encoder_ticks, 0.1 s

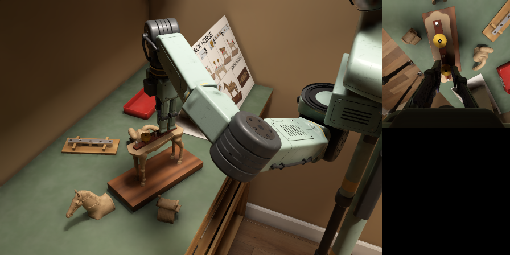R joints -76 113 70 114 61 97 79, 615 83 191, 0 0 -100, 84 -54 0, 23. Torso joints 606. Base. Camera 228 808 792, 31 -74 -60, -91 -41 2
1186,3333,2848,3348,2741,3151,2942,23,606,0,0,2048

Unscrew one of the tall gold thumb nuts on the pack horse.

1186,3344,2854,3343,2731,3147,2611,13,606,0,0,2048
